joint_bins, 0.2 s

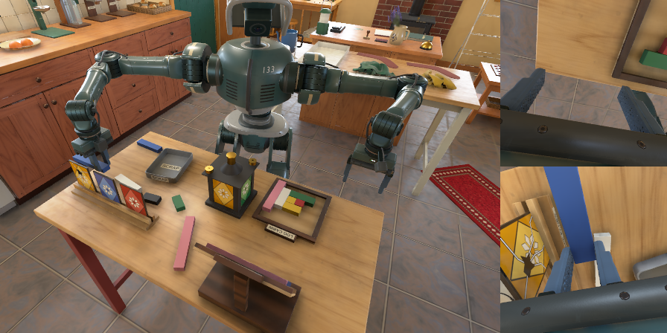R joints 102 83 -107 100 -90 84 -56, 401 -467 889, 0 0 -100, -96 29 0, 28. L joints 116 82 -113 113 -86 91 12, 378 399 940, 0 0 -100, -30 -95 0, 96. Torso joints 344. Base. Camera 1040 135 1510, -76 -10 -64, -16 99 3

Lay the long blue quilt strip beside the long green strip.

128 128 128 127 128 127 127 2 128 127 128 128 128 128 129 223 128 127 137 126
